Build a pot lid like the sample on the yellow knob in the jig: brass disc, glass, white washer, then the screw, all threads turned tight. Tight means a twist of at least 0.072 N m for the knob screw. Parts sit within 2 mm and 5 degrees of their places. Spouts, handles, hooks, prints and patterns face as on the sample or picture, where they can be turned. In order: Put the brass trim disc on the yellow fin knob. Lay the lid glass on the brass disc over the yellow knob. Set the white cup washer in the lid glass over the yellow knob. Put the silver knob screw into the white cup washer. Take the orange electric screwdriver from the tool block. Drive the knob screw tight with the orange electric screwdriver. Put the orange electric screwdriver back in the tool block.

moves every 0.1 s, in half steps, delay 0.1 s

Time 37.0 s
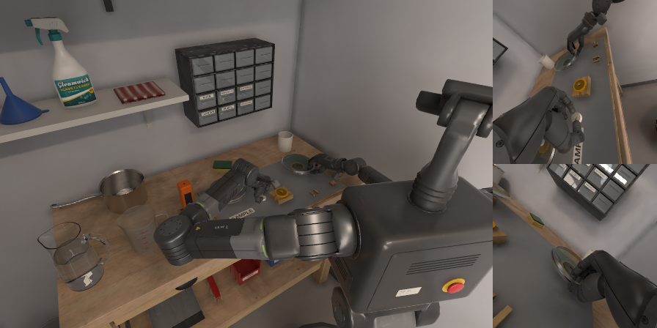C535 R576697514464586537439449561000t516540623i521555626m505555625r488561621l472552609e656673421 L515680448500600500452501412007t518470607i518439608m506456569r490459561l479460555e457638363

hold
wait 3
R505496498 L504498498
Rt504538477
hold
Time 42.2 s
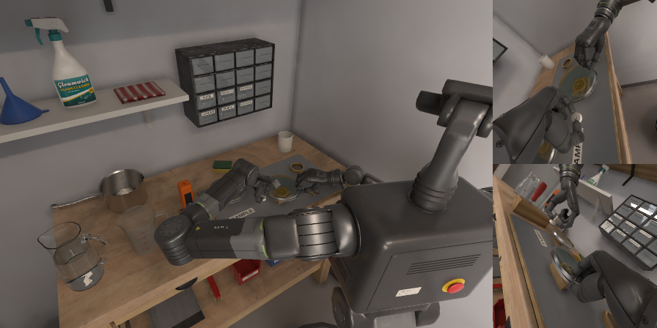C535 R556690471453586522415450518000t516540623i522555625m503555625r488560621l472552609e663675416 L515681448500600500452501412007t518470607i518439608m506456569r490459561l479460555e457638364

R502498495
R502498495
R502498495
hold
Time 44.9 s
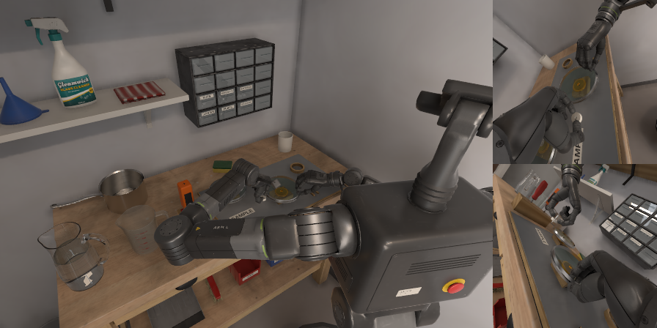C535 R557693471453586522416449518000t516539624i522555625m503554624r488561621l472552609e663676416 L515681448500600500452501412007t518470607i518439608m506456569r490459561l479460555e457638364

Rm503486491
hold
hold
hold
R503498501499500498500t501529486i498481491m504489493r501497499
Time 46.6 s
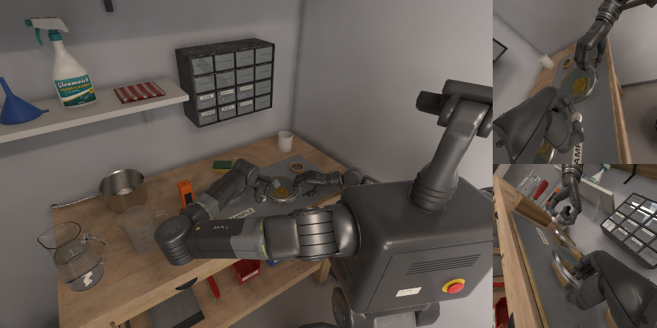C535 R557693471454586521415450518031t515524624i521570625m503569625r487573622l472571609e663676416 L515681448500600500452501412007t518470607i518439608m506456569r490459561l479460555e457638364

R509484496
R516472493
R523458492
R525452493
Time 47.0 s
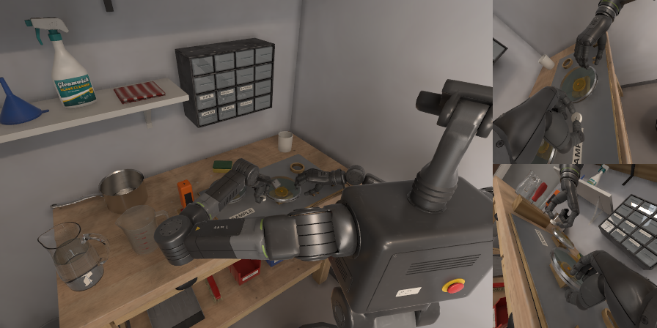C535 R558689470454586521415450518030t515524624i521569625m504569625r487570622l472571609e665675416 L515681448500600500452501412007t518470607i518439608m506456569r490459561l479460555e457638364

R528448505
R526450515
R520460520
R514472516
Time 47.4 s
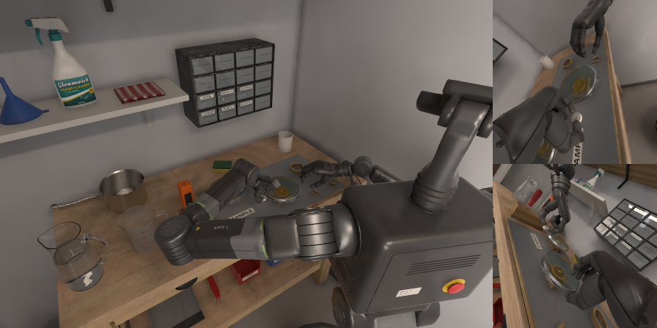C535 R563680472454586521415450518030t515524624i521569625m504569625r487570622l472571609e669672418 L515680448500600500452501412007t518470607i518439608m506456569r490459561l479460555e457638364

R509482511
R504490505
R503494501
hold
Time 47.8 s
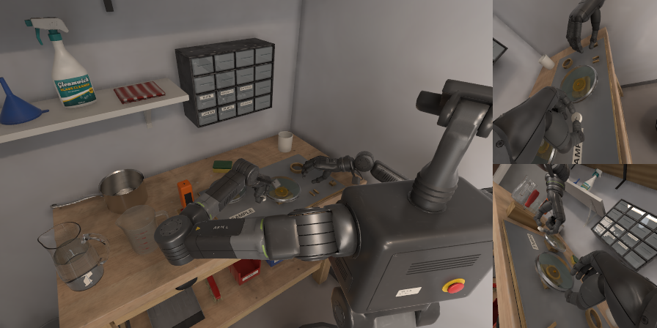C535 R565677474454586521415450518030t515524624i521569625m504569625r487570622l472571609e669670420 L515681448500600500452501412007t518470607i518439608m506456569r490459561l479460555e457638364

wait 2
Rt500496501i499505501m500497498r500499500
Rt500485502i498517502m501484486r501487493l502495499
Rt500473501i496528500m501477470r502474476l505479489
Rt500470498i495528497m502482461r502473456l507467468
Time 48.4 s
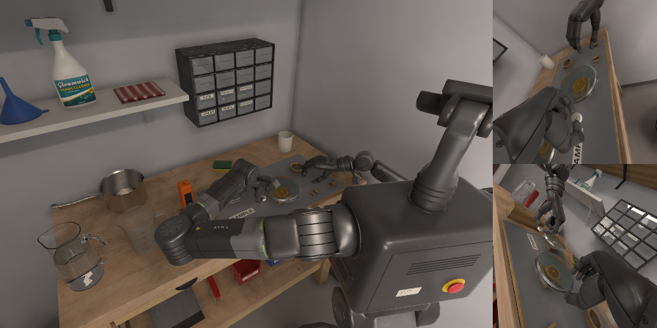C535 R565677474454586521415450518036t515519625i520577627m504562620r488565620l472570609e669670420 L515681448500600500452501412007t518470607i518439608m506456569r490459561l479460555e457638364

Rt500479497i496518497m501492468r503485459l504477459
Rm501498485r501498473l501492466
Rm500499493r500501489l500500485
Rm500500496r500501495l501500494
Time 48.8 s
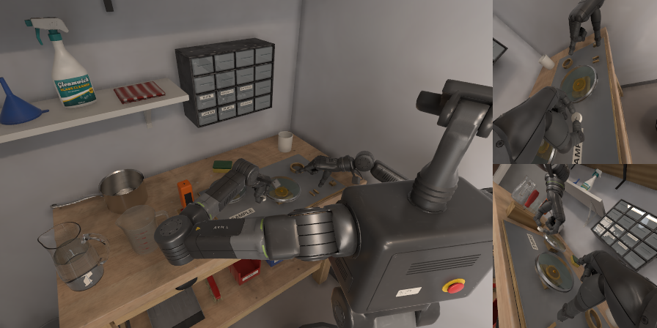C535 R565677474454586521415450518070t515489623i515605624m506544578r490539571l478538566e669670420 L515681448500600500452501412007t518470607i518439608m506456569r490459561l479460555e457638364

R504498500t500502501i499497501l501500497
R514500507498504496500t500508501i499492501
R528500518495510493500t500512501i500488501
R544502531491516489500t500513501i500489497
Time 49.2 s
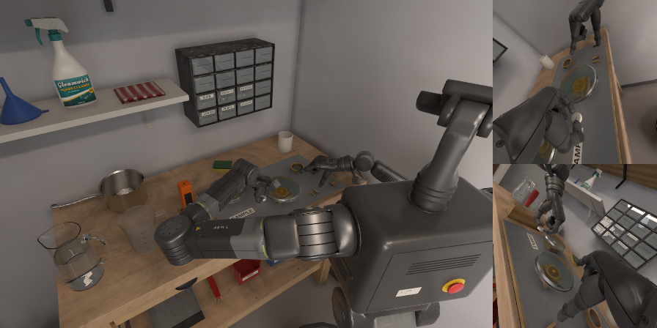C535 R565677474455587521415451519066t515491624i515599626m506544574r491540566l479539560e670669420 L515681448500600500452501412007t518470607i518439608m506456569r490459561l479460555e457638364

R557504540485522485500i500490491 L504498500
R565506548483524481500i500489484 L514500511
R568506549482526479500t500500497i501490486 L526504528
R570506550481526478500t501505493i502490492 L542508549
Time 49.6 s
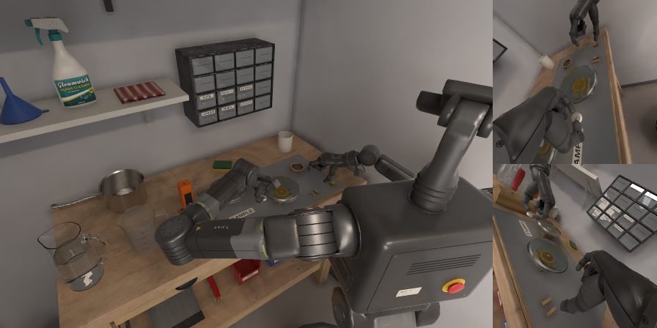C535 R576678482466592519414462534044t515504625i515582616m506544574r491540566l479539560e673666422 L516681449500600500452501412007t518470607i518439608m506456569r490459561l479460555e458639365

R569506553482526479500t501510485i502490497 L553512566
R566512552485524480500t500510484i501490499 L563512577
R565520548486522484500t500509489i501489500 L566514580
R556538537493512490500t501509495i501495500 L561522574501500502500
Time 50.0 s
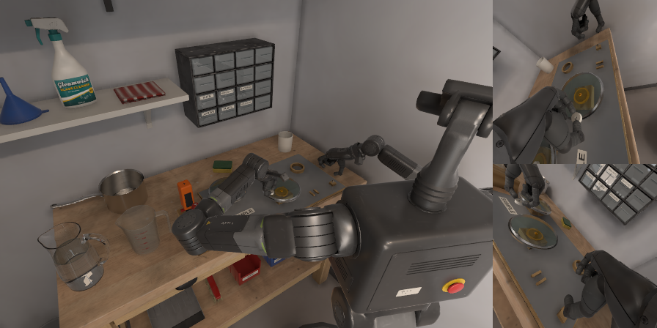C535 R590681493483598511418480553027t516514611i517569608m506544574r491540566l479539560e674660426 L525683462501600500452500412007t518470607i518439608m506456569r490459561l479460555e466647379

R542554525t501510498i500495500 L552528562e552518564
R523556512t501510499i500498500 L537528545
R508542503500500500500t501509500i500498500 L523522527
R499526498t500500499i501497499 L512516512
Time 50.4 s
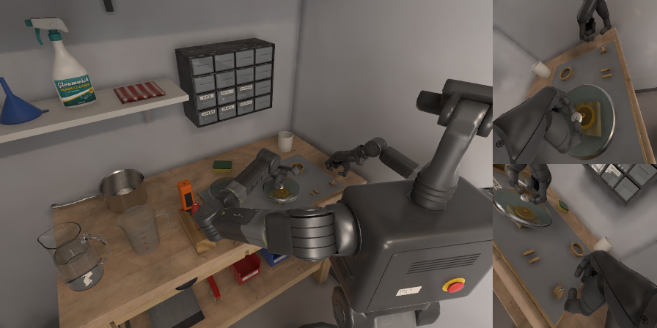C535 R599690499488599509420485558012t517526606i518562608m506544574r491540566l479539560e675661425 L535689475500600500452500412007t518470607i518439608m506456569r490459561l479460555e476652393

R498512496t501506497i502489495m500500498r500500498l500501498 L504508505
Rt500501500i499500500m501500500r499500500l500501500
Rt500502501i499503501m500500501l500500501
R502498499t500501500r500500501 L501498497
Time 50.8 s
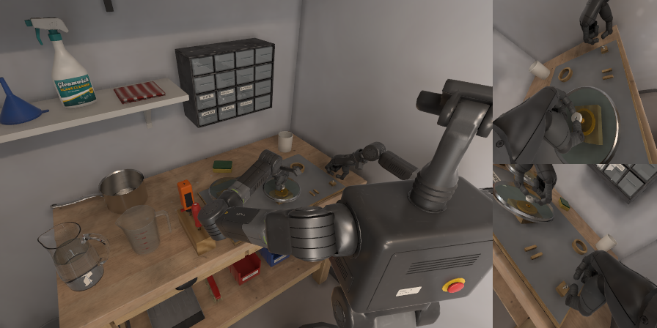C535 R599694499488599508420485558003t518531605i519555605m506544573r490540565l479539559e675662424 L537691477500600500452500412007t518470607i518439608m506456569r490459561l479460555e478653394

Rt500501501i500502501
hold
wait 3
R499498498
R497498497 L499498498
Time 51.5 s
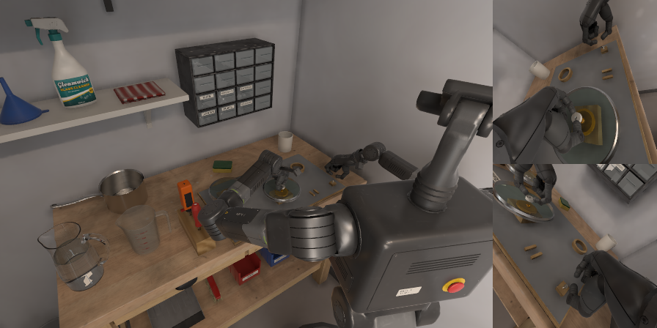C535 R599694499488599509420485558005t517533607i518561608m506544575r490540566l479539560e675662424 L537691477500600500452500412007t518470607i518439608m506456569r490459561l479460555e478653394

hold
hold
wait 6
L500508496
L500516496
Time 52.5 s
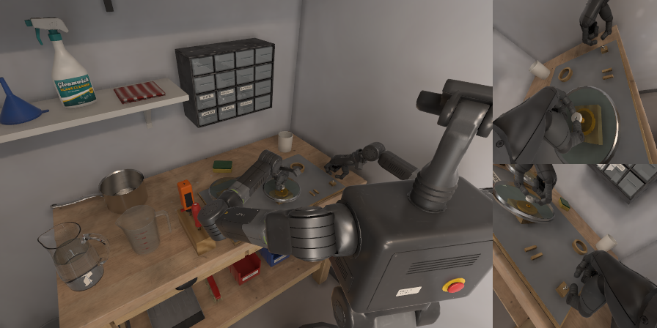C535 R599694499488599509420485558005t517533607i518561608m506544575r490540566l479539560e675662424 L537691477500600500452500412007t518470607i518439608m506456569r490459561l479460555e478653394

L500516496
L501508497
L501504497
hold
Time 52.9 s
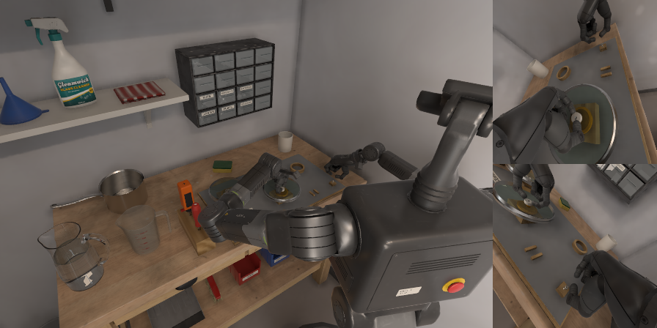C535 R599694499488599508420485558005t517533607i518561608m506544575r490540566l479539560e675662424 L537694477500600500452500412007t518470607i518439608m506456569r490459561l479460555e478654393

L499502498
L499504498
L501506497
L501504497t499499499i500502500
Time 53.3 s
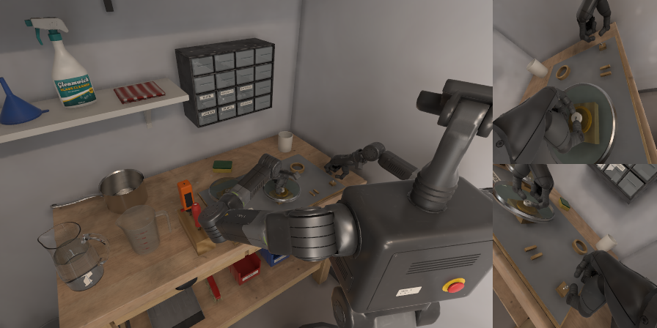C535 R599694499488599509420485558005t517533607i518561608m506544575r490540566l479539560e675662424 L537695477500600500452500412007t518470607i518439608m506456569r490459561l479460555e478654393

Li500501500
Lt500501500i500499500
Lt501502500i500499500
Lt501503500i500498500
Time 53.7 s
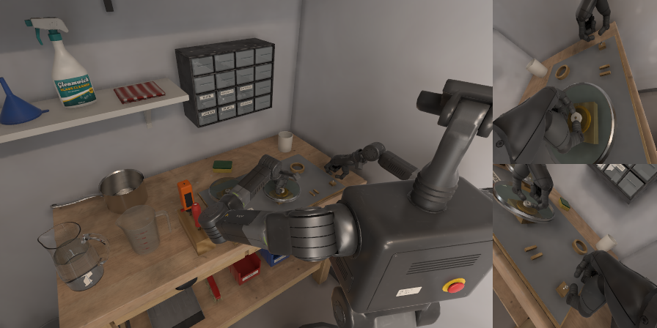C535 R599694499488599509420485558005t517533607i518561608m506544575r490540566l479539560e675662424 L537696477500600500452500412007t517470607i518438608m506456569r490459561l479460555e478655393

Lt499505500i499494500m500500501r500500501l500500501
Lm500500503r500500502l500500502
Lt499502500m500500504
Lm500500504r500500502l500500502
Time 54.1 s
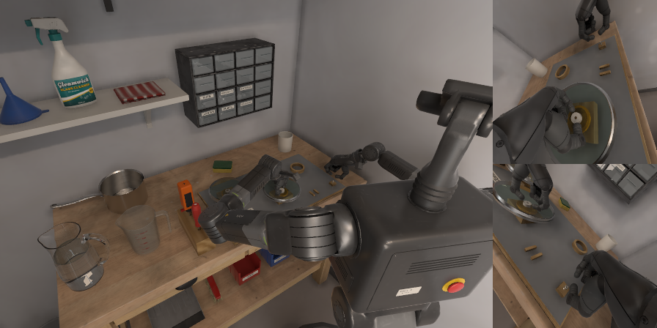C535 R599694499488599508420485558005t517533607i518561608m506544575r490540566l479539560e675662424 L537696477500600500452500412015t517475607i517433608m506456570r490459562l478460556e478655393

Lr500500502
Lr500500502
Lm500500501r500500502l501500501
hold
Ll500501501
Lt500501500i500498500l500501501
L500502500
L500504500498498501500
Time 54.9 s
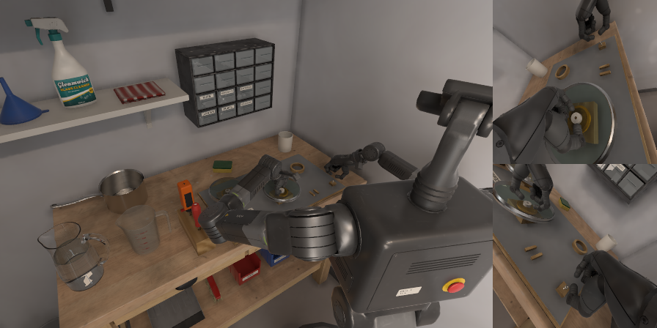C535 R599694499488599508420485558005t517533607i518561608m506544575r490540566l479539560e675662424 L537696477500600500452500412017t517475607i517431608m506456574r490459566l478461559e478655393

hold
L501498497500500500500
hold
Lt500495500i500506500
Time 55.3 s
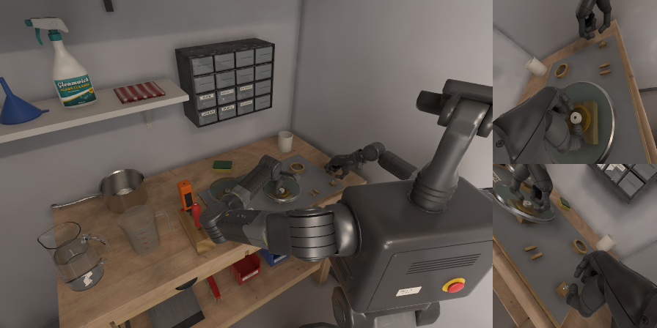C535 R599694499488599508420485558005t517533607i518561608m506544575r490540566l479539560e675662424 L537697477500600499453499412018t517476607i517430608m506456574r490459566l478461560e479655393

hold
Li501506500
Li501506500
Lt501499500i501506500
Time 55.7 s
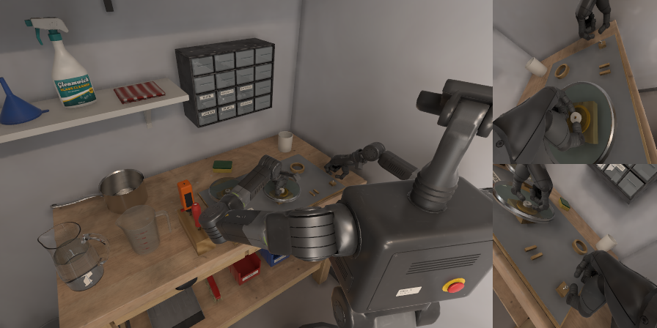C535 R599694499488599509420485558005t517533607i518561608m506544575r490540566l479539560e675662424 L537697477500600500452500412011t517472607i517435608m506456574r490459566l478461560e479655393

Lt500498500i500506500
Lt500500499i500502498m500500499
Lt500499499m500500497r500500498l500500498
Lr500500497l501500497
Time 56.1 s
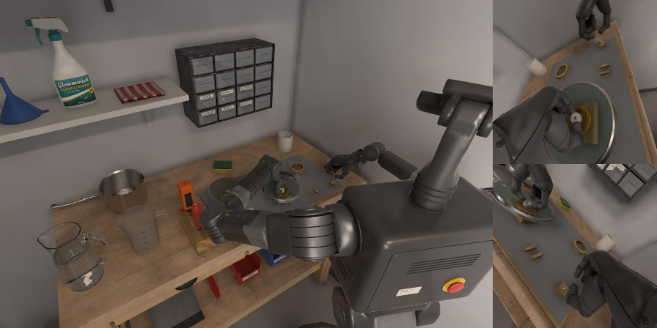C535 R599694499488599509420485558005t517533607i518561608m506544575r490540566l479539560e675662424 L537697477500600500452500412009t517471607i518439609m506456574r490459566l478461560e479655393

Lt500497499i500504499m500500497r500500497
Lt500498499m500500497r500500497l501499498
hold
hold
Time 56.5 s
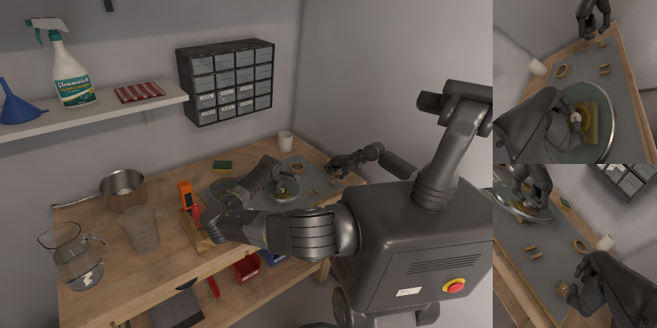C535 R599694499488599509420485558005t517533607i518561608m506544575r490540566l479539560e675662424 L537697477500600500452500412008t517470606i518439609m506456570r490459562l479461557e479655393

L500490500
L500482500
L501480502
L500486500
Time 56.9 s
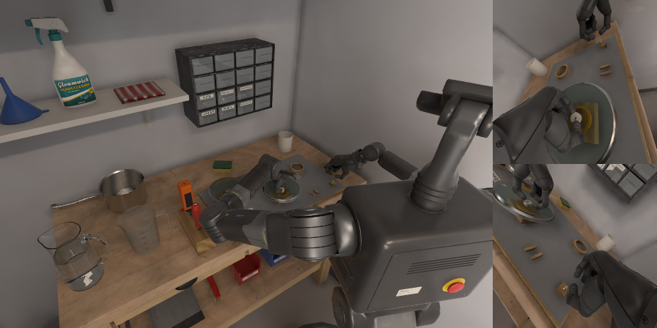C535 R599694499488599508420485558005t517533607i518561608m506544575r490540566l479539560e675662424 L537696477500600500452499412008t518470606i518439609m506456569r490459561l479460556e479654393

hold
hold
hold
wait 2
L502502499495500498500
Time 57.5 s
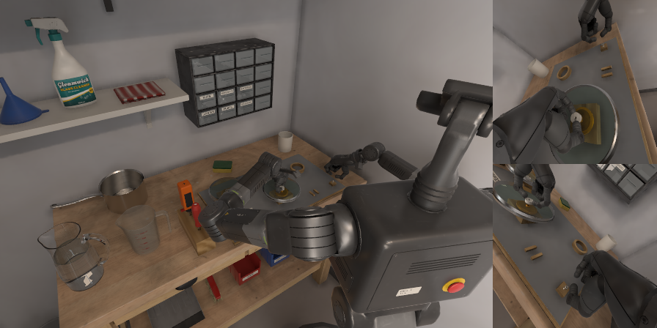C535 R599694499488599509420485558005t517533607i518561608m506544575r490540566l479539560e675662424 L537694477500600500452500412008t518470606i518439609m506456569r490459561l479460556e479654394

L502504499489500496500
L502506499489500496500
L500504500492500497500
L500502500495500498500
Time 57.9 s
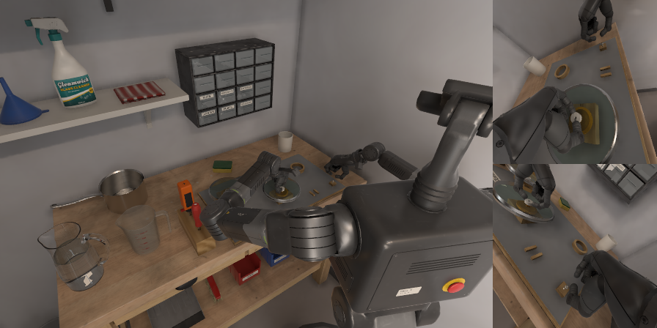C535 R599694499488599508420485558005t517533607i518561608m506544575r490540566l479539560e675662424 L537695477502600494452496412008t518470606i518439609m506456569r490459561l479460556e480654395

L499500498496500500500
hold
hold
L502502499
